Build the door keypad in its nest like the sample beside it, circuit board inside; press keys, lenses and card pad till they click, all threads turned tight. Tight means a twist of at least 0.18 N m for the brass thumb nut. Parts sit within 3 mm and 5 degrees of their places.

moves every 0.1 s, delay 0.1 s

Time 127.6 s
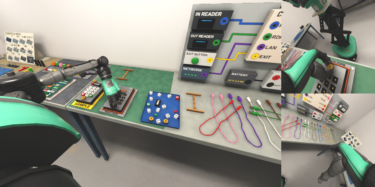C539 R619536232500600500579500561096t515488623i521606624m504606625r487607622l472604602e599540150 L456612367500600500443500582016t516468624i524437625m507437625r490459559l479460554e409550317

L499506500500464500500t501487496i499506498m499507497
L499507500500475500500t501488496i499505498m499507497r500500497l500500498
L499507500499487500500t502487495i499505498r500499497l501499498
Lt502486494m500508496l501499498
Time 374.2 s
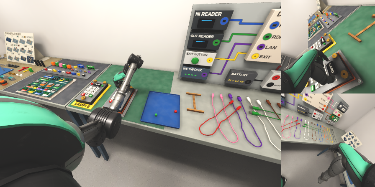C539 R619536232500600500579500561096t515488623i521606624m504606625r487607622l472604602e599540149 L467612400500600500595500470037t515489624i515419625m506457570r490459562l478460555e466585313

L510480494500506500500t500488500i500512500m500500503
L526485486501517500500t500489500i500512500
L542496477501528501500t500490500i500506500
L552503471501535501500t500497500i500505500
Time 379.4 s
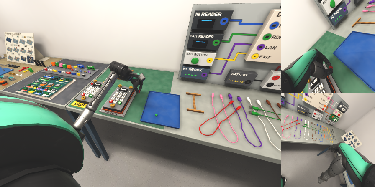C539 R619536232500600500579500561096t515488623i521606624m504606625r487607622l472604602e599540150 L492606385503600505448506415002t515466625i517443626m506455563r490458556l478458551e433594301

L443500529500501500500
L445499528
L453499524
L463501519
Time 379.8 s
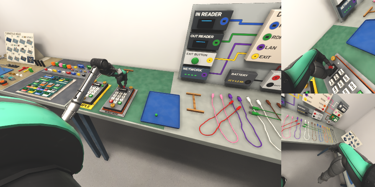C539 R619536232500600500579500561096t515488623i521606624m504606625r487607622l472604602e599540149 L468606397503600504447505415002t515466625i517443626m506455563r490457556l478458551e424589303

L477505512
L489508506
L496510502
L499511500
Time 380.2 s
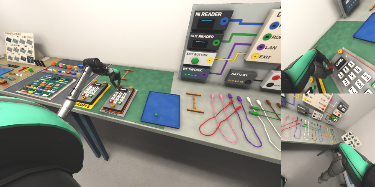C539 R619536232500600500579500561096t515488623i521606624m504606625r487607622l472604602e599540149 L457608403503600504447505415002t516466625i517443626m506455563r490457556l478458551e422586304

L500511500500501500500
L501509500
L501506500t500490496
L500504500
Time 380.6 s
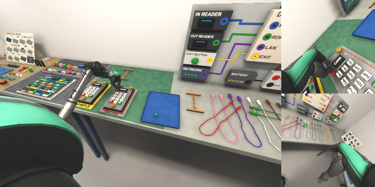C539 R619536232500600500579500561096t515488623i521606624m504606625r487607622l472604602e599540149 L457612403503600504446505416000t517460623i518449623m506455563r490457556l478458551e422587303

Lt498499501i498498502m500501511r501503510l501503509
Lt499499501
Li499500501
Li500502499l500500502
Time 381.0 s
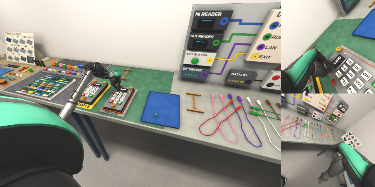C539 R619536232500600500579500561096t515488623i521606624m504606625r487607622l472604602e599540150 L457613403503600504446505416000t515460624i516447626m506457573r490460564l479461559e422587303

Lt501492497i501508497m500500499r500500499l500500499
Lt501487495i502513495m500500497r500500497l501500497
Lt501494498i501505499
Lt501497499i501503499m500500497r500500497l501500497
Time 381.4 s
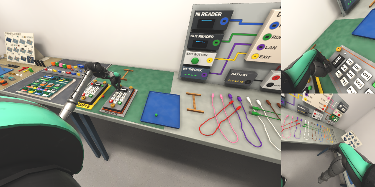C539 R619536232500600500579500561096t515488623i521606624m504606625r487607622l472604602e599540149 L457613403503600504446505416000t515458624i517448625m506456572r491460564l479461558e422587303

Lm500500497r499500497
Lm500500497r499499498l500499498
Lt500497499i500503499
L497493499500501500500t500499499i500501500m500500499r500499500l500499500
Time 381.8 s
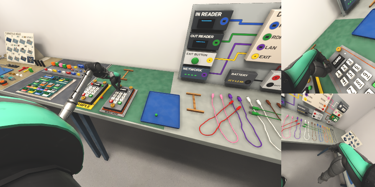C539 R619536232500600500579500561096t515488623i521606624m504606625r487607622l472604602e599540149 L457613403503600504446505416000t515459624i517448625m506456568r490460561l479460555e422587303

L493483497501502501500t500505500i499494501m500500503r500500502l500500502
L480484491503505504500t500511500i498489500m500500506r500500504
L464493484506510507500t500511500i498488500
L453500479507513509500i499492500m500500503r500500502l500500502
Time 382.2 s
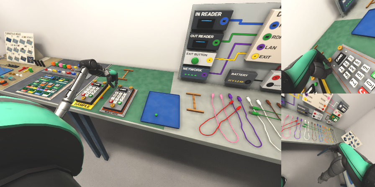C539 R619536232500600500579500561096t515488623i521606624m504606625r487607622l472604602e599540149 L451608401500600507441506419002t515466624i516441626m506456572r490459563l479460557e419586302

L450503478508514509500m500500501r500500502
L461509484506511507500
L476517490503507504500l500500501
L489518496501503502500
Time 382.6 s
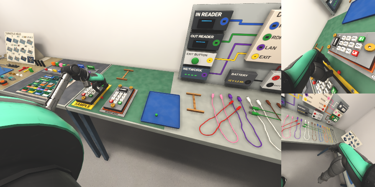C539 R619536232500600500579500561096t515488623i521606624m504606625r487607622l472604602e599540150 L433611393491598518428506431010t515471624i515436626m506456574r490459565l478460558e409587291

L496513499
L500507500t500499501l501501501
L500504500
hold
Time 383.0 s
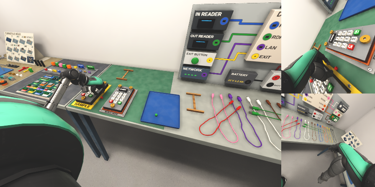C539 R619536232500600500579500561096t515488623i521606624m504606625r487607622l472604602e599540149 L431616393490598519426506433010t515471624i515436626m506456574r490459566l479461559e409588289

L500501500
hold
hold
hold
L500508499500501500500
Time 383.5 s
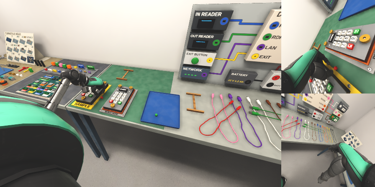C539 R619536232500600500579500561096t515488623i521606624m504606625r487607622l472604602e599540149 L431616393490598519426506432010t515471625i515436626m506456574r490459566l479461560e409588289

L501516498500502500500
L501516498
L501511500
L502506501
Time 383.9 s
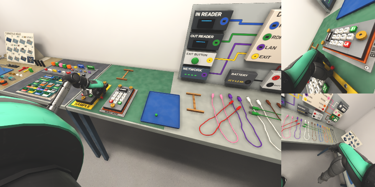C539 R619536232500600500579500561096t515488623i521606624m504606625r487607622l472604602e599540150 L431621392490598519425505434010t515471625i515436626m506456574r490459566l479461560e410589288

L504503503
L504503505
L505504505t502499499
L505505505
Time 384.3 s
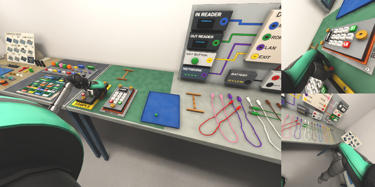C539 R619536232500600500579500561096t515488623i521606624m504606625r487607622l472604602e599540150 L432622393490598519425505434011t514472625i515436626m506456574r490459566l479461560e410589289

L504505504
L502504503
hold
L501501501
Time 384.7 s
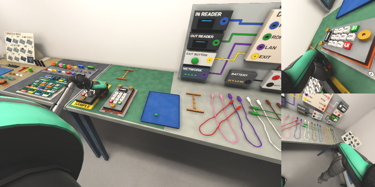C539 R619536232500600500579500561096t515488623i521606624m504606625r487607622l472604602e599540149 L434624395490598519425505434009t516470624i515436626m506456574r490459566l479461560e411589290

hold
Lt499500501
hold
hold
Lt499500500
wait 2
L500500500t499496500i500503500
Lt499495500i500505500
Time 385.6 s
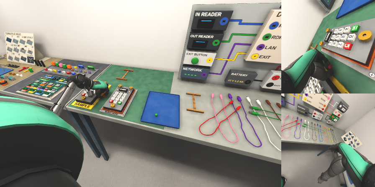C539 R619536232500600500579500561096t515488623i521606624m504606625r487607622l472604602e599540150 L434624395490598519425505434010t516471625i515436626m506456574r490459566l479461560e411589290

Lt500494500i501505500
Lt500494500i500506500
Lt501495500i501506500
Lt501496499i501505499
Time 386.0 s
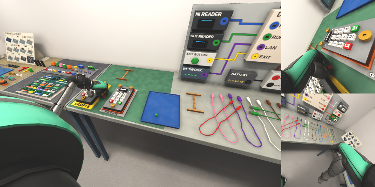C539 R619536232500600500579500561096t515488623i521606624m504606625r487607622l472604602e599540150 L434624395490598519425505434003t515466625i516440626m506456574r490459566l479461560e411589290

Lt501491497i502510496m500500498r500500498l500499498
Lt501486495i502514494m500500497r500500497l501500497
L500499500t501486494i502514494m500500497
L500488500t502486496i502513496m500500497r500500497l501500497
